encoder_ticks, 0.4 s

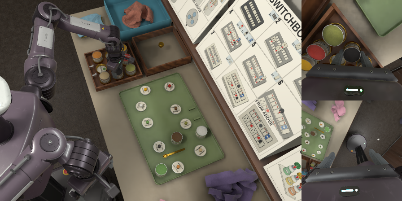R joints 170 23 -120 114 -68 68 -157, 334 -80 491, 0 0 -100, -48 -88 0, 110. L joints 74 106 -107 95 -57 2 61, 237 594 48, 0 0 -100, -30 -95 0, 52. Torso joints 793. Base. Camera 503 -262 1327, -5 48 -87, 99 12 1
3979,2314,684,3345,1273,2819,260,110,2889,3258,831,3130,1396,2068,2741,52,793,0,0,2048

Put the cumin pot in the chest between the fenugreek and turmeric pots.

3979,2315,684,3346,1273,2819,260,110,2890,3267,845,3137,1381,2068,2740,68,793,0,0,2048
